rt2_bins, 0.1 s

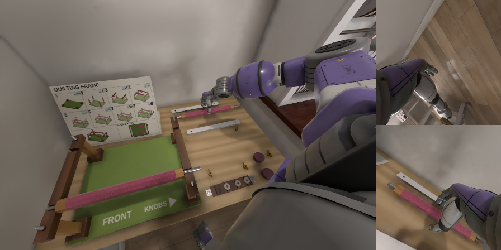R 486 -477 838, 0 1 -100, 91 -42 -1, 56, tips 15 11 124, 24 82 126, 6 82 126, -10 40 66. L -195 247 483, -65 -65 -40, 31 -70 64, 96, tips 15 12 123, 21 -106 124, 4 -106 125, -13 -107 122. Base. Head -40 50. Camera 140 -50 1324, 49 -42 -76, -64 -76 0

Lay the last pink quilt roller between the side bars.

0 131 119 126 128 128 128 105 128 128 128 128 128 128 128 128 128 128 128 128 128 128 128 128 128 128 0 128 128 128 128 128 128 128 128 128 128 128 128 128 128 128 128 128
